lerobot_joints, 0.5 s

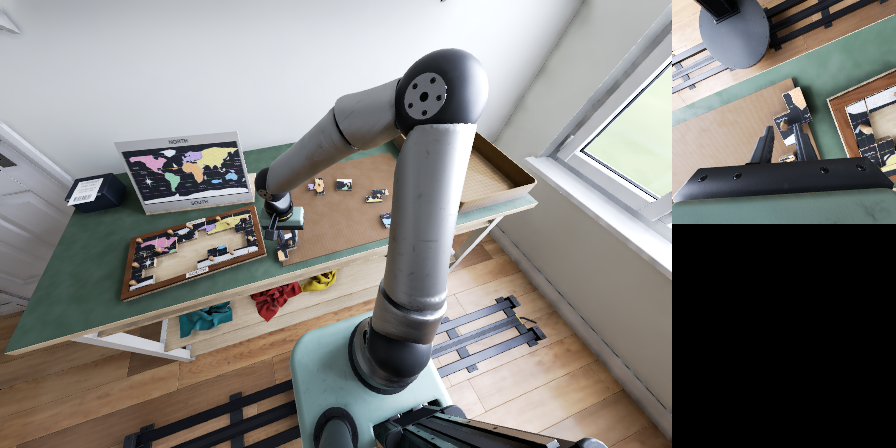R joints 29 28 62 125 -36 46 -107, 403 155 54, 0 0 -100, 29 96 0, 28. Torso joints 469. Base. Camera 3 128 631, 57 -18 -80, -30 -95 0
{"j1.pos": 29.2, "j2.pos": 28.4, "j3.pos": 62.1, "j4.pos": 125.5, "j5.pos": -35.5, "j6.pos": 46.0, "j7.pos": -107.4, "grip.pos": 25, "t1.pos": 468.7, "forward.pos": 0.0, "left.pos": 0.0, "turn_left.pos": 0.0}

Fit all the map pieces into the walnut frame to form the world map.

{"j1.pos": 26.0, "j2.pos": 30.6, "j3.pos": 58.5, "j4.pos": 126.3, "j5.pos": -38.9, "j6.pos": 43.4, "j7.pos": -104.7, "grip.pos": 25, "t1.pos": 468.7, "forward.pos": 0.0, "left.pos": 0.1, "turn_left.pos": 0.0}
